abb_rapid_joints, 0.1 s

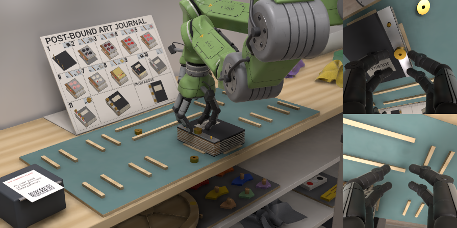R joints -11 4 59 30 143 114 -133, 560 -107 85, 0 0 -100, 27 -96 0, 32, tips 18 -24 147, 18 24 146, -18 24 146, -18 -24 147. L joints -26 -34 69 64 37 -113 -50, 411 38 70, 10 -5 -99, 39 92 0, 32, tips 19 21 147, 18 -27 147, -18 -22 147, -18 22 147. Torso joints 760. Base. Camera -495 939 626, 69 -62 -38, -67 -74 -2
T_ROB_R: MoveAbsJ [-10.6,4.3,59.3,29.6,142.6,113.8,-132.6], vmax, fine, tool0;
T_ROB_R: g_MoveTo 31.9;
T_ROB_R: Set_thumb [18.5,-23.9,146.6];
T_ROB_R: Set_index [18.4,24.0,146.3];
T_ROB_R: Set_middle [-18.4,23.8,146.4];
T_ROB_R: Set_ring [-18.4,-23.6,146.7];
T_ROB_L: MoveAbsJ [-25.9,-34.3,68.8,64.3,36.8,-112.7,-50.3], vmax, fine, tool0;
T_ROB_L: g_MoveTo 32.3;
T_ROB_L: Set_thumb [18.9,21.3,146.7];
T_ROB_L: Set_index [18.4,-27.1,146.9];
T_ROB_L: Set_middle [-18.4,-21.5,146.5];
T_ROB_L: Set_ring [-18.4,21.7,146.6];
Set_torso [759.9];
Set_base [0.0,0.0,0.0];

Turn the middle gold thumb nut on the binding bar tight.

T_ROB_R: g_MoveTo 31.6;
T_ROB_R: Set_thumb [18.5,-24.0,146.5];
T_ROB_R: Set_index [18.4,24.1,146.2];
T_ROB_R: Set_middle [-18.4,23.9,146.4];
T_ROB_R: Set_ring [-18.4,-23.7,146.6];
T_ROB_L: MoveAbsJ [-25.5,-32.0,71.6,58.2,38.4,-116.7,-35.1], vmax, fine, tool0;
T_ROB_L: g_MoveTo 28.2;
T_ROB_L: Set_thumb [18.9,21.2,146.7];
T_ROB_L: Set_index [18.4,-22.1,146.9];
T_ROB_L: Set_middle [-18.4,-21.5,147.5];
T_ROB_L: Set_ring [-18.4,22.1,146.7];
Set_base [0.0,-0.2,0.0];
